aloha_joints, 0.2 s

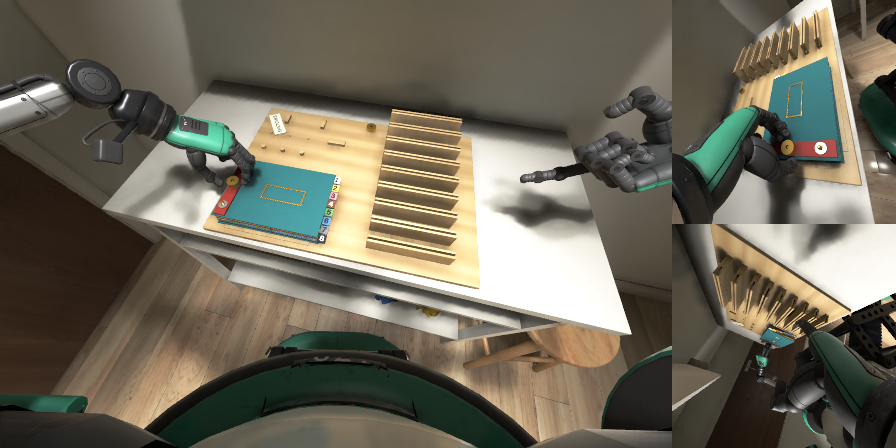R joints -10 55 36 110 -52 89 -56, 401 -306 238, 32 91 27, -7 31 -95, 56, tips 17 21 106, 26 143 97, 6 40 64, -10 38 59, -21 38 54. L joints 78 74 -79 110 109 -57 -48, 447 223 67, -1 0 -100, -26 97 0, 35, tips 15 -22 124, 24 -72 125, 6 -72 125, -10 -40 66, -21 -39 59. Torso joints 232. Base. Head 1 52. Camera 131 2 446, 49 1 -87, 2 -100 0
[1.363, 1.290, -1.377, 1.913, 1.910, -1.003, -0.845, 0.36, 0.015, -0.022, 0.124, 0.024, -0.072, 0.125, 0.006, -0.072, 0.125, -0.010, -0.040, 0.066, -0.021, -0.039, 0.059, -0.178, 0.954, 0.633, 1.916, -0.907, 1.548, -0.970, 0.58, 0.017, 0.021, 0.106, 0.026, 0.143, 0.097, 0.006, 0.040, 0.064, -0.010, 0.038, 0.059, -0.021, 0.038, 0.054, 0.232, 0.000, 0.000, 0.000, 0.024, 0.915]

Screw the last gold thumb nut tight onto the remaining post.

[1.368, 1.292, -1.373, 1.915, 1.912, -1.011, -0.841, 0.36, 0.015, -0.022, 0.124, 0.024, -0.072, 0.125, 0.006, -0.072, 0.125, -0.010, -0.040, 0.066, -0.021, -0.039, 0.059, -0.178, 0.954, 0.633, 1.916, -0.907, 1.548, -0.970, 0.58, 0.017, 0.021, 0.106, 0.026, 0.143, 0.097, 0.005, 0.040, 0.065, -0.010, 0.038, 0.060, -0.020, 0.037, 0.054, 0.232, 0.000, 0.000, 0.000, 0.025, 0.914]
